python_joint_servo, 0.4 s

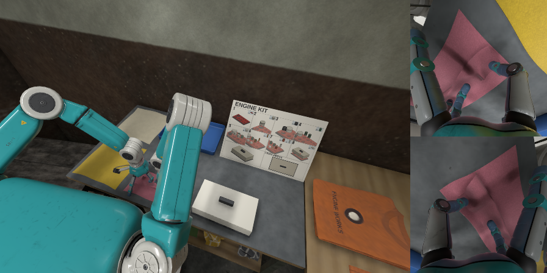R joints 132 31 -141 124 -68 23 166, 352 -152 19, 1 0 -100, -11 99 0, 52, tips 0 -33 123, 96 0 108, 0 33 123, -96 0 109. L joints 124 13 -118 98 -59 42 164, 366 -23 17, 2 0 -100, 22 98 0, 52, tips 0 33 123, 96 0 109, 0 -32 123, -96 0 109. Torso joints 361. Base. Camera -24 -373 782, 68 12 -72, 20 -98 3
right.servo_j([2.306, 0.545, -2.453, 2.172, -1.184, 0.408, 2.897])
right.gripper.move(0.052)
right.move_thumb(0.000, -0.033, 0.123)
right.move_index(0.096, 0.000, 0.108)
right.move_middle(0.000, 0.033, 0.123)
right.move_ring(-0.096, 0.000, 0.109)
left.servo_j([2.171, 0.231, -2.065, 1.718, -1.024, 0.737, 2.863])
left.gripper.move(0.052)
left.move_thumb(0.000, 0.033, 0.123)
left.move_index(0.096, 0.000, 0.109)
left.move_middle(0.000, -0.032, 0.123)
left.move_ring(-0.096, 0.000, 0.109)
torso.move(0.361)
base.move(0.000, 0.000, 0.000)

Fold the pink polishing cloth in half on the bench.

right.servo_j([2.342, 0.507, -2.472, 2.217, -1.211, 0.356, 2.963])
right.move_index(0.096, 0.000, 0.109)
left.servo_j([2.196, 0.227, -2.071, 1.768, -1.035, 0.705, 2.907])
left.move_index(0.095, 0.000, 0.109)
left.move_middle(0.000, -0.033, 0.124)
left.move_ring(-0.097, 0.000, 0.108)
